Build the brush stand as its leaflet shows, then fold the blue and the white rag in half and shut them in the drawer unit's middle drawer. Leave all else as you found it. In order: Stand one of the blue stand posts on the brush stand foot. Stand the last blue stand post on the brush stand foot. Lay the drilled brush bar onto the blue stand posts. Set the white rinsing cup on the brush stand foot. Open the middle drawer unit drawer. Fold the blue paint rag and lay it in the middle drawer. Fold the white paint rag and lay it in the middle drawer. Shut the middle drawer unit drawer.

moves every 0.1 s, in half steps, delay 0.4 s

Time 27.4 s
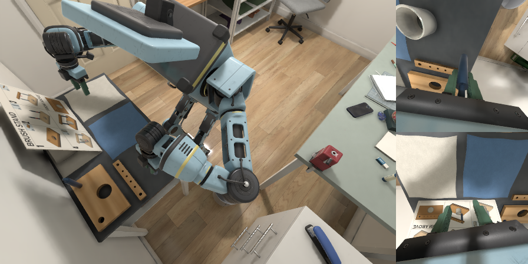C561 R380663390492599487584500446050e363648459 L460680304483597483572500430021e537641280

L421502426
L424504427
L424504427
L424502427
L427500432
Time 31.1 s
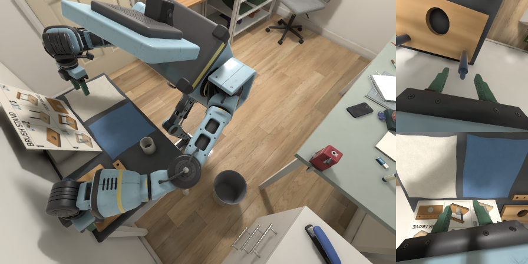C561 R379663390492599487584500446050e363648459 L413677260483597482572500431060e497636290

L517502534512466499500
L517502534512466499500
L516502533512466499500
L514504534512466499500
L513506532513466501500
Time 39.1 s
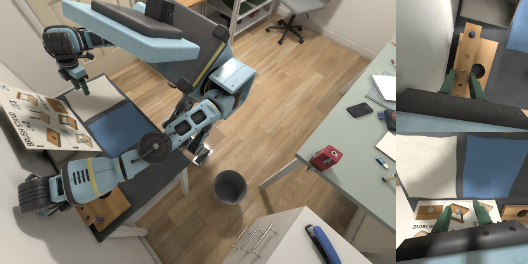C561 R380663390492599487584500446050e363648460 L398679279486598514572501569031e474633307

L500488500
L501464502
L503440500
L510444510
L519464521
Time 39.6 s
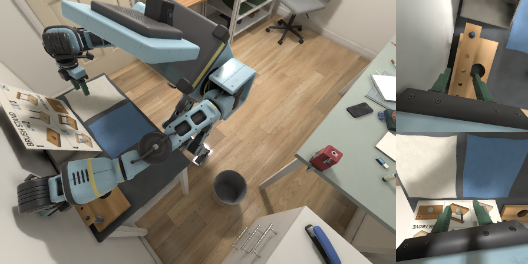C561 R379663390492599487584500446050e363648459 L398678279486598514573501569052e474632307

L527476520
L525476521
L531480530500502497537
L543488543499504498500
L550496550497508500500
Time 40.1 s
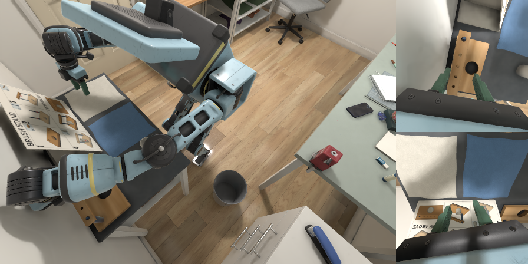C561 R379663390492599487584500446050e363648460 L401666281486598514572501569052e478629303

L547502545496518501500
L538508539493528500500e537508479
L532516539489532498500e530498484
L531518537487534499500e527500486
L531520537490534500500
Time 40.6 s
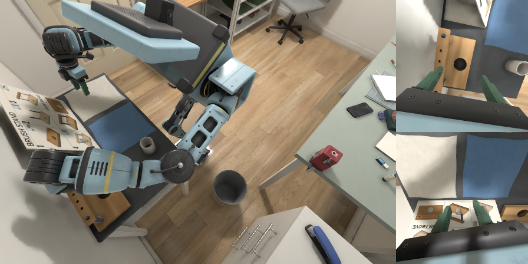C561 R380663390492599487584500446050e363648460 L412663292487598512576502565089e490633293

L531520537490534500500
L531520537489534498500
L531518537487534499500
L530518535487534499500
L530518535487534499500
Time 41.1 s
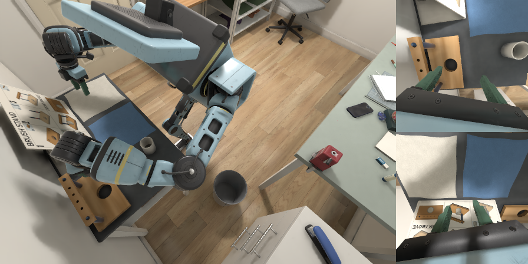C561 R380663390492599487584500446050e363648460 L421667302489599505592508539089e499635288

L529518538490532500500
L529518538490532500500
L531518537487534499500
L530518535487534499500
L528518536487532499500
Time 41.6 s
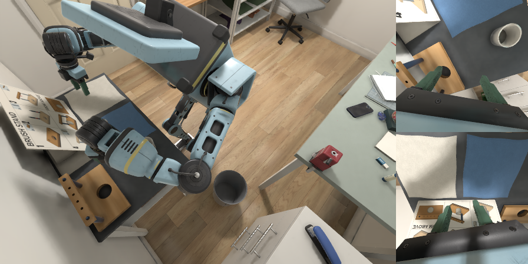C561 R379663390492599487584500446050e363648460 L429672312490599496599510506089e503637287

L528518536488532501500
L529520538490534500500
L531518537489534498500
L528518536487534499500e499488498
L528518536488532501500e499474498
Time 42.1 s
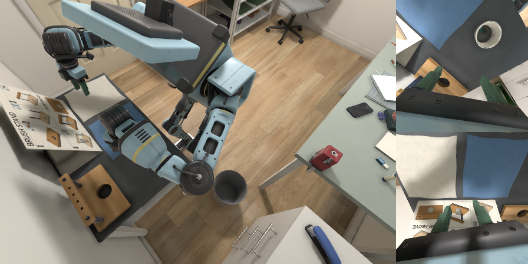C561 R379663390492599487584500446050e363648460 L437677322487598488596509474089e506639286

L528518536488532501500e496482501
L527516535490532500500
L521514529492526499500
L515510521494516499500
L507504510497508500500
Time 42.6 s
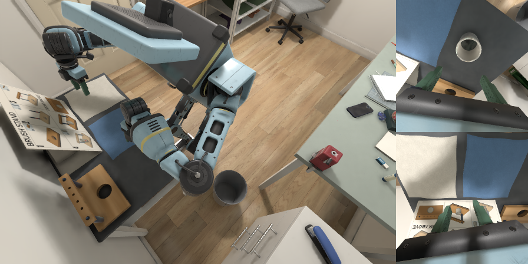C561 R379663390492599487584500446050e363648459 L445682332482597481583504444089e506637285

hold
hold
L500500500
hold
hold
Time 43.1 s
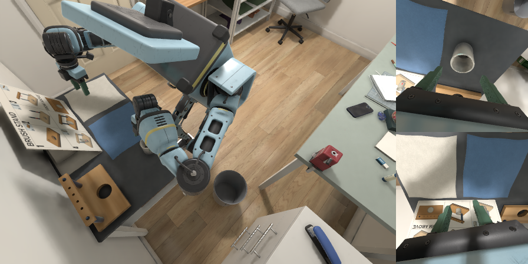C561 R379663390492599487584500446050e363648459 L449685338479596479572500430089e504637286

L497524500
L494548502
L494556502
L497554500
L500548500
L500536500
L500520500
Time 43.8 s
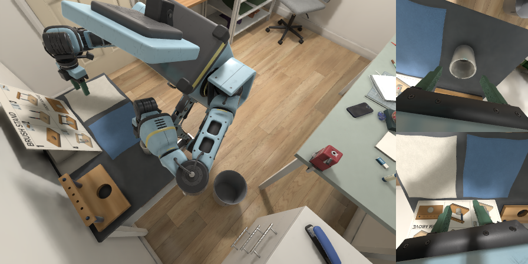C561 R379663390492599487584500446050e363648459 L448692338480596479572500431089e504640287

hold
hold
L500500500500500500460
L500500500500500500460
L500500500500500500460
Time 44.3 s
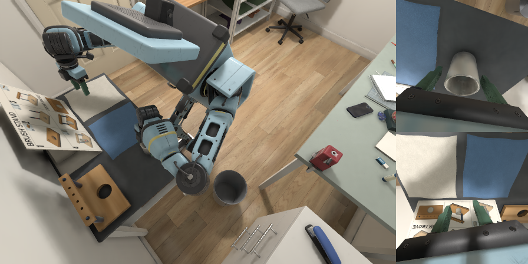C561 R379663390492599487584500446050e363648459 L448701338480596479572500431089e504647287

L500500500500500500460
L500500500500500500460
L500500500500500500490
L500500500500500500490
L500500500500500500490
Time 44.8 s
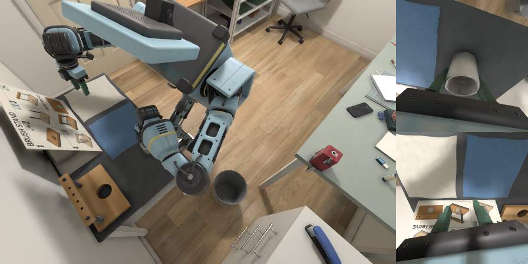C561 R379663390492599487584500446050e363648459 L448701338480596479572500431058e505647287

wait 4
L500468500
L498438497
L483436476
L465450454
L451472437
L444492427
L440500422
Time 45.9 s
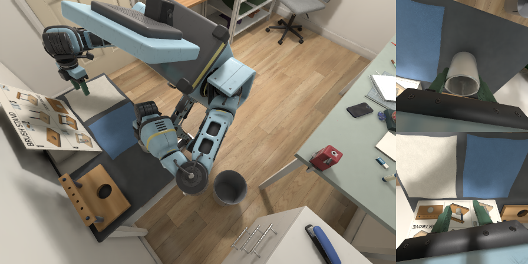C561 R379663390492599487584500446050e363648459 L448693337479596479572500430058e504643287

L440500422
L441502424
L441502424e488490504
L440502422
L441500424
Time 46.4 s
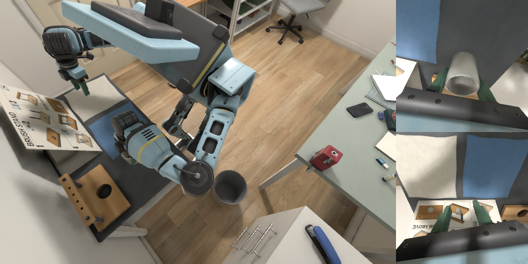C561 R379663390492599487584500446050e363648459 L433688319480596479572500431058e507639285

L441502427
L443502430
L456500445
L472500464
L486500483
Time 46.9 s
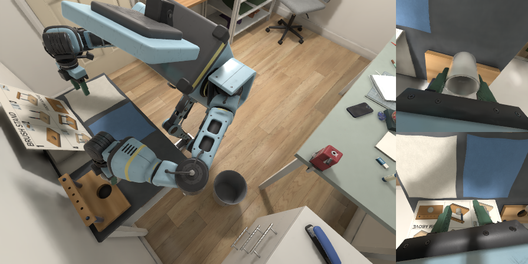C561 R379663390492599487584500446050e363648459 L418689298480596479572500431058e503637287

L495500496498500501500
hold
hold
hold
hold
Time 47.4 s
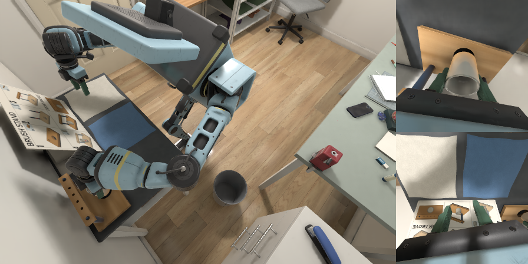C561 R379663390492599487584500446050e363648459 L409689287480596479572500431058e497637289

hold
L499510498
L496522498
L497526500
L500522500
L500522500
L500524500
L500524500
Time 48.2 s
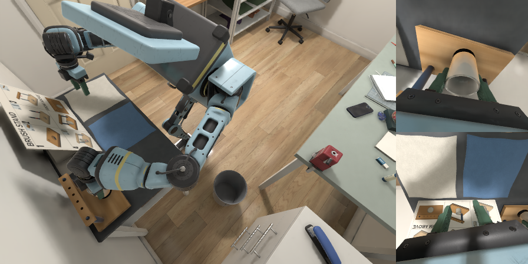C561 R379663390492599487584500446050e363648459 L409692286480596479572500431058e497639290

L500522500
L500514500
hold
hold
L500502500500500500529
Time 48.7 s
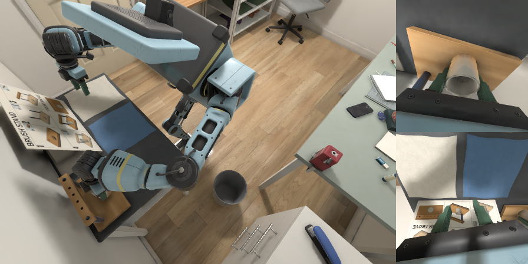C561 R379663390492599487584500446050e363648459 L409698286480595478572500431058e496642290

L499496498498500501500
hold
L500492500
L507470507
L512444514
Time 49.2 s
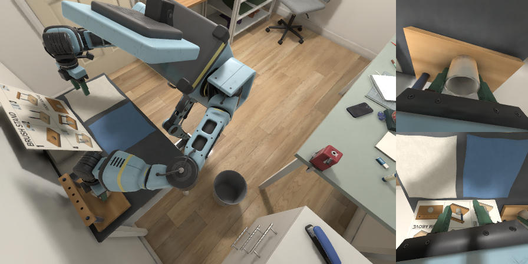C561 R379663390492599487584500446050e363648459 L409699286480595478572500431066e496642290

L516426516
L517426517
L513440515
L513460511506498498492
L533480509531486488500
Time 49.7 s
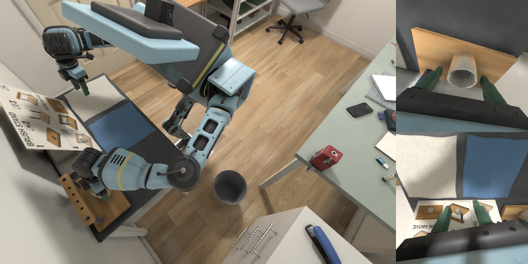C561 R379663390492599487584500446050e363648459 L410692288479595478572500431087e498639289

L557492508557472480483
L583504503575458474500
L598508497582444471474
L601514487578434469500
L598520479572428466488
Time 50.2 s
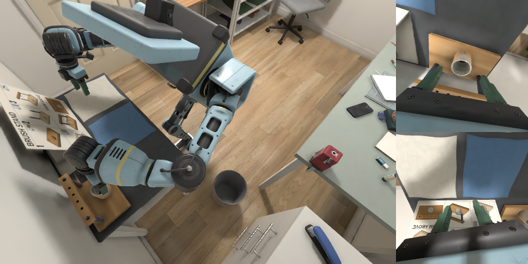C561 R379663390492599487584500446050e363648459 L415679291483597486575504434087e501633288

L595526475564424462500
L590530471557422460491
L583536468554420455500e584530497
L579542466550420453492e583524500
L573548468546420450500
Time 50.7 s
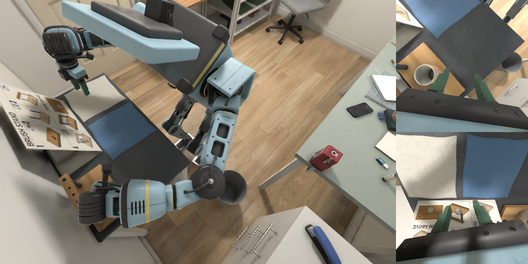C561 R379663390492599487584500446050e363648459 L440681290496587550599510490053e516643283

L570556468546420448500
L565560467544420444500
L562564466543420443500
L560568467541420444500
L560574467541420444500
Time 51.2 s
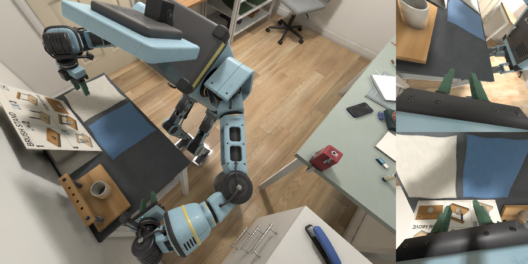C561 R379663390492599487584500446050e363648460 L463692281476559577573459555036e539651282

L560580467540420445500
L560584467540420445500e554494518
L562586466538420446500
L565586467536422450500
L571590469534420451500
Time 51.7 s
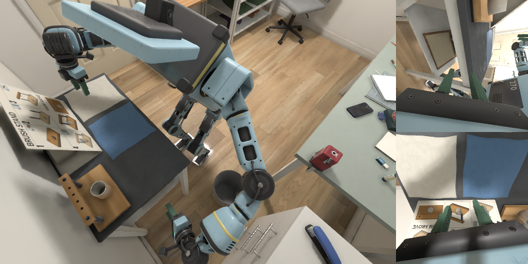C561 R379663390492599487584500446050e363648460 L480710272445549568491416553036e559655287

L577590470531418454500
L581590472528418456500
L588590475526418457500
L594586477521416461500
L599584481516416464500
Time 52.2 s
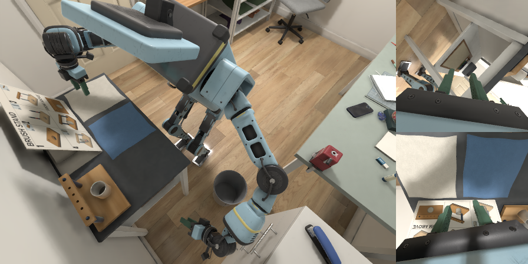C561 R379663390492599487584500446050e363648460 L498734263431561539431428490036e572655292

L608580483510414466500
L613572486507414468500
L620562489499414471500
L625556493493414473500
L629544499484412474500
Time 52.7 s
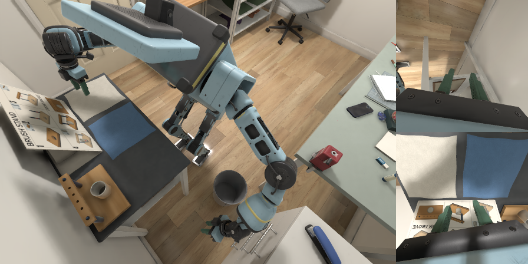C561 R379663390492599487584500446050e363648460 L522758256442581502446463424036e580653296

L630530504475414476500
L625514510469422480500
L610500513465434485500
L585488513464450491500
L560484512468464493500
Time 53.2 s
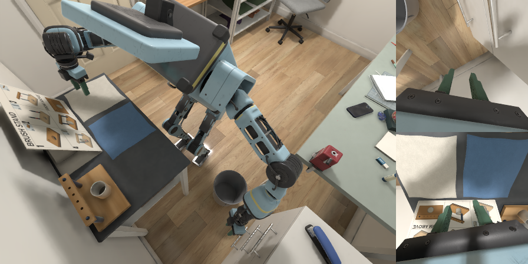C561 R379663390492599487584500446050e363648460 L555774254479591465512467406036e582652298

L531490505482480496500
hold
hold
hold
hold
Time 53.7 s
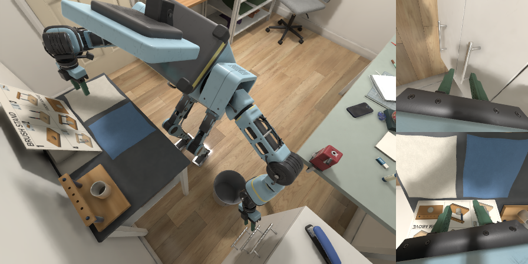C561 R380663390492599487584500446050e363648460 L582774257517576438553440440036e585656301

L509520489
L521540478
L524546475
L523540477
L519534479
L516530484
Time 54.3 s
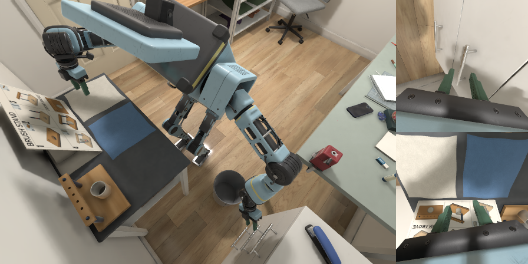C561 R379663390492599487584500446050e363648460 L584775256519575436554438443036e584658301

L514524488
L510518490
L507510495
hold
hold
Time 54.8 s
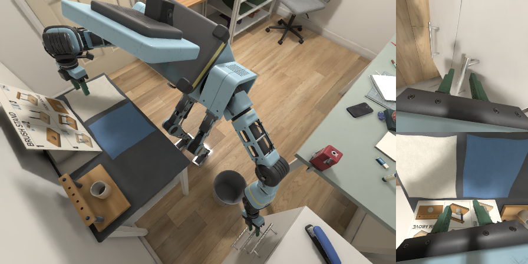C561 R379663390492599487584500446050e363648460 L590786250519575437554438443036e579669302

L499498498500500500464
hold
hold
hold
hold
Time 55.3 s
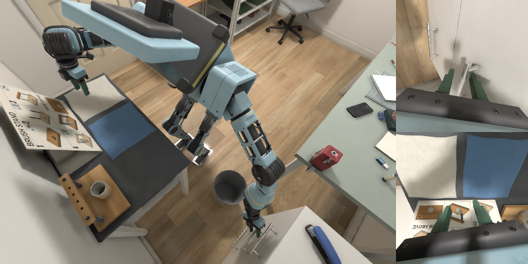C561 R379663390492599487584500446050e363648460 L591788249519575437554438443036e577672304

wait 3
L474502528
L447502557e499488491
L428502578e496490491
L425502580e495500496
L428502575e493508500
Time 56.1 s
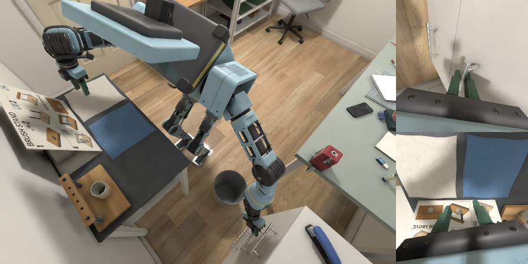C561 R379663390492599487584500446050e363648460 L591788249519575437554438443011e577672303

L428502575e488514501
L428502578e484520502
L426502579e481524504
L428502578e477530506
L426502579e474534508
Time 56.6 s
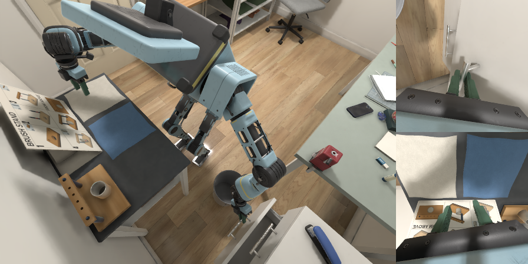C561 R379663390492599488584500446050e363648460 L574788267519575436554438443011e576671302

L427502581e471538511
L426502582e466542514
L427502581e463544517
L427502581e459546519
L427502581e456548524
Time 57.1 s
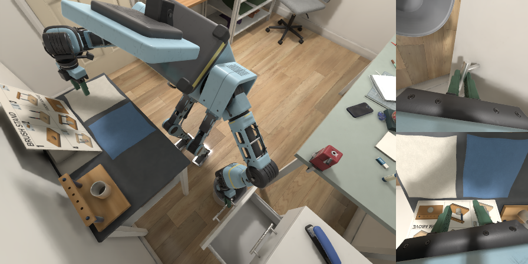C561 R380663390492599488584500446050e363648460 L555788287519575436554438443011e571677303

L429502580e455546527
L441502566e461538525
L459502549e472528520
L481502525e485514510
L495502511
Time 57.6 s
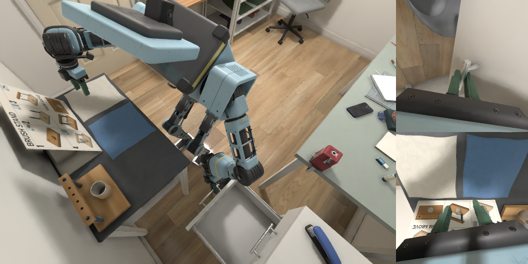C561 R379663390492599487584500446050e363648459 L535788307519574436554437444011e561689308

hold
hold
R506512501503486500486e500494510 L502502503500500500524
R510524500503470500500e502488516
R513530501503464500500e501482522
